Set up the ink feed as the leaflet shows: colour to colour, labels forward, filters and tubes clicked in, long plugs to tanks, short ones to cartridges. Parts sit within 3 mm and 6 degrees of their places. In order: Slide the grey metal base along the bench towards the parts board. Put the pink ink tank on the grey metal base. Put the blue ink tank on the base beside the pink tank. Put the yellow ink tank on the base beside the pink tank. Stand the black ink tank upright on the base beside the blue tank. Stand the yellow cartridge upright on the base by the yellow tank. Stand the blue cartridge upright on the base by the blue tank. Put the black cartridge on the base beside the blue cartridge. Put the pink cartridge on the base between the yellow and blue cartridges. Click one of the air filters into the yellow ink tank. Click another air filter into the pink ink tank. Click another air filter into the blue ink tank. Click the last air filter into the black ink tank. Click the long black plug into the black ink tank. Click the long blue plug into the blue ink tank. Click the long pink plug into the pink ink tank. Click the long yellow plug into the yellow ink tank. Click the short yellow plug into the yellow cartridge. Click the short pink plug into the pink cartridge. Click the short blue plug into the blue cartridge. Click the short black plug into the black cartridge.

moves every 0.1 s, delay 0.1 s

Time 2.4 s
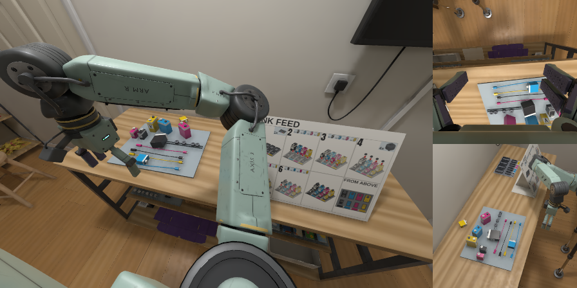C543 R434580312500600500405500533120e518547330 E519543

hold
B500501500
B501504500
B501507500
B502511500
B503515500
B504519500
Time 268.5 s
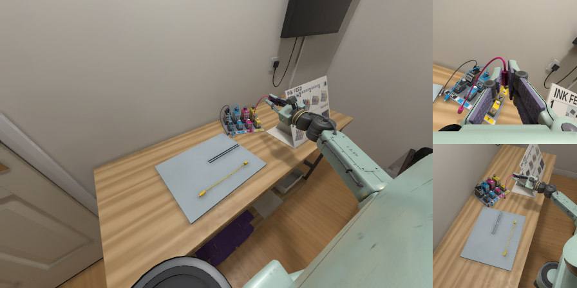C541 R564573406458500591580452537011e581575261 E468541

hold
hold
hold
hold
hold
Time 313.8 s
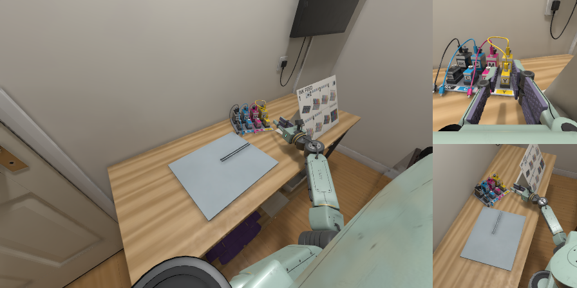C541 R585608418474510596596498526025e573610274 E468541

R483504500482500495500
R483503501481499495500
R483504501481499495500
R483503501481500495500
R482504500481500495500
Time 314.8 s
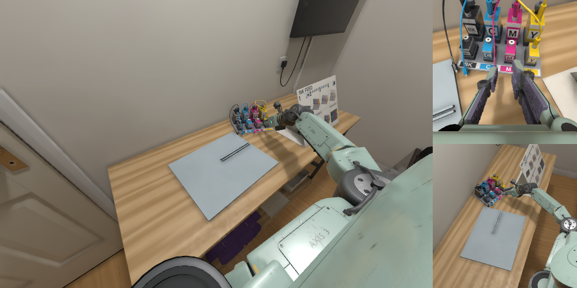C541 R568612419480570569596499528025e571564287 E468541

R483506502482500495500
R486511506487500496500
R490515508492500498500
R495511506496500499500
hold
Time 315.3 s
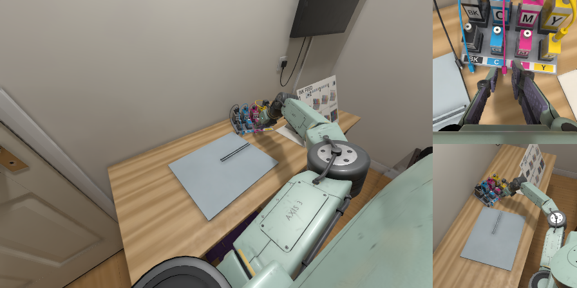C541 R561617421484584553596500528025e562561299 E468541

hold
hold
R498508506498499499500
R496515511496499499500
R495518512496499499500
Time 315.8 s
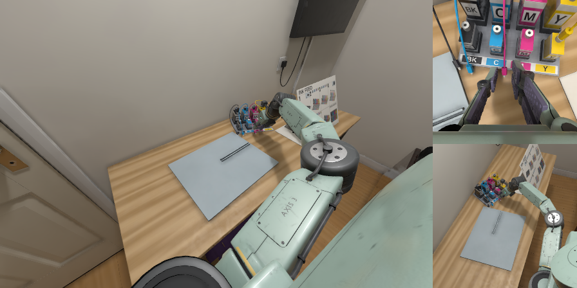C541 R561620424485585550596500529025e559563304 E468541

R498515510498500499500
R499512507
R499509505
R499505503
hold
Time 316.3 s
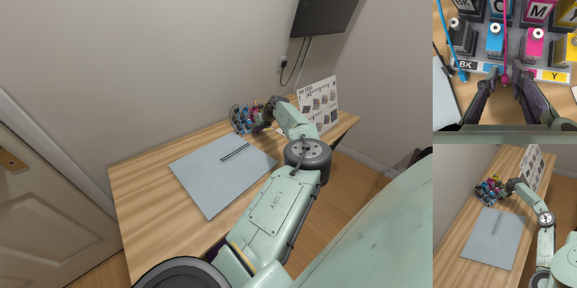C541 R560626427485586548596500529025e555567308 E468541

hold
R500500500500500500482
hold
hold
hold
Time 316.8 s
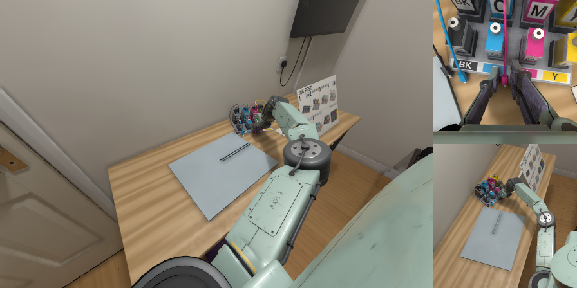C541 R560626427485586548596500529012e555567308 E468541

hold
hold
hold
hold
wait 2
R502489496504499502500
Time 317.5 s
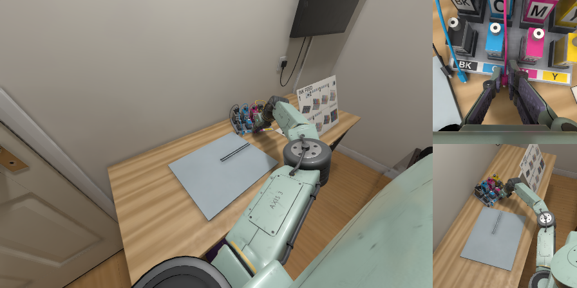C541 R560626427485586548596500529011e555567308 E468541

R504479492509499504500
R507476489514498505500
R506480490517497507500
R506484491518497508500e528511463
R507485492518497508500
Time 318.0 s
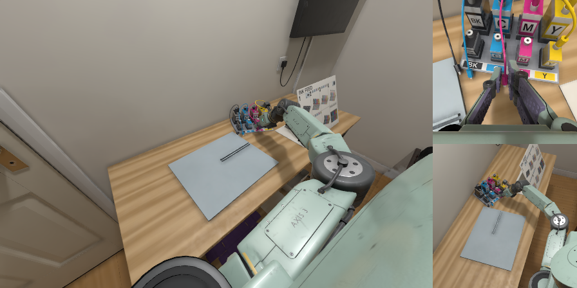C541 R562616423476570567594501533011e568567292 E468541

R508488493518497507500
R509492494518497507500
R510495495518497508500
R511495495518498508500
R511496496518498507500
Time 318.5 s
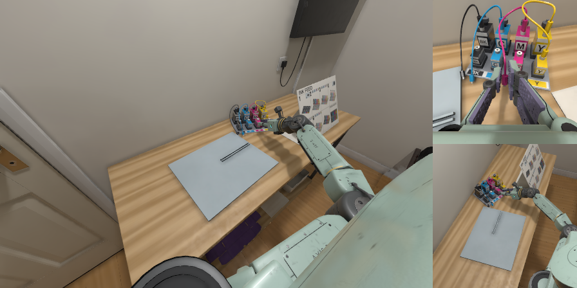C541 R567611420465542584593502538011e576585279 E468541

R511496496519497507500
R511496496518497507500
R510496497518497508500
R507496503517498507500
R504497512515498506500
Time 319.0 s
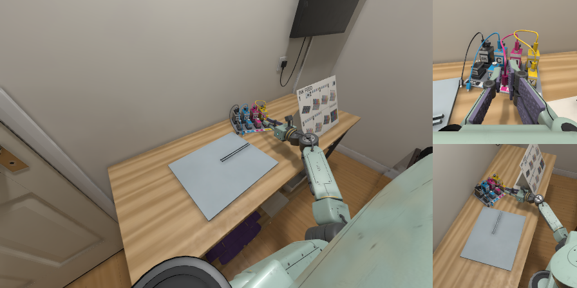C541 R572609418458509590591500542011e572611277 E468541

R498498527510499504500
R492498539
R488499541
R489500537500501499500
R493501528500501498500
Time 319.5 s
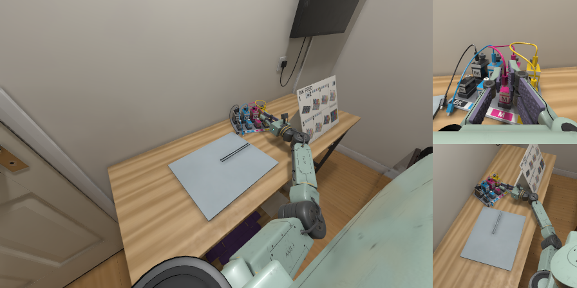C541 R569608435456499590590499544011e561610297 E468541

R494501522
R496500512500501499500
R498500505
hold
hold
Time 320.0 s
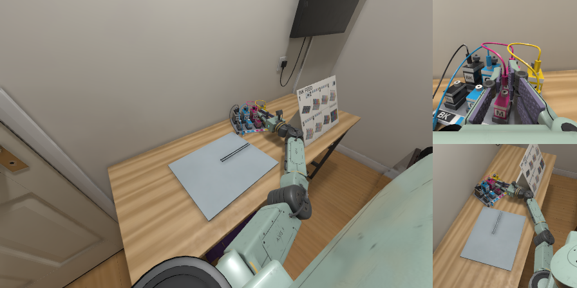C541 R567608441457500590590498543011e556607304 E468541

R500502500500500499500
R500505500
R500507500
R500506500
hold
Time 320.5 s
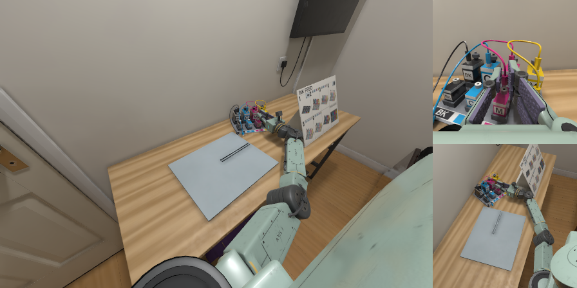C541 R568610441457500590590497543011e556608304 E468541

R500501500
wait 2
R500501500
hold
R499502500
R499503500
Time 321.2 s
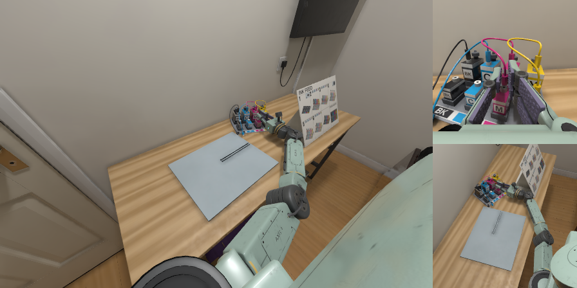C541 R568611441457500590590497543011e556608304 E468541

R500503500
R500504500
R500505500
R500505500500500499500
hold
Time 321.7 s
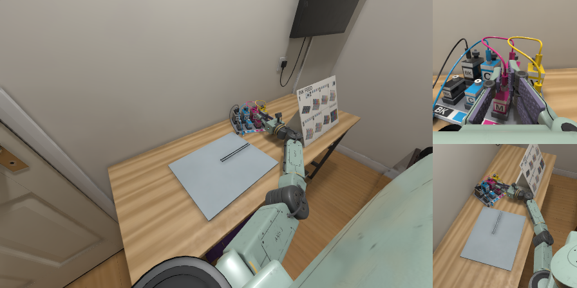C541 R568612441457499590590497543011e555609304 E468541

hold
R500506501
R500508501
R500509501
R500510501
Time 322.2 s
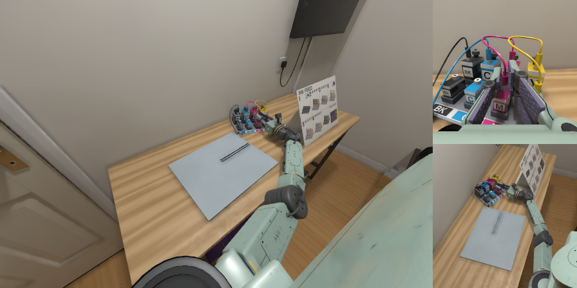C541 R568613441457499590590496543011e555609305 E468541

hold
hold
R500504501
R500501500
R500499500
R500497501
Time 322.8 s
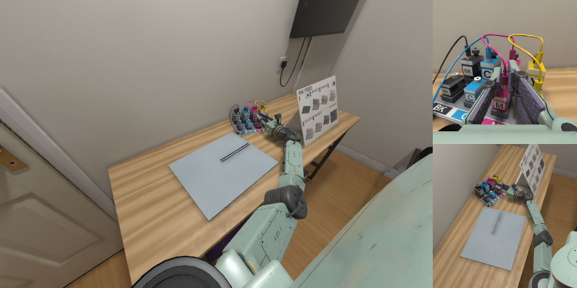C541 R567613441457500590590496543011e555609304 E468541

hold
R500497500
hold
hold
R500502500
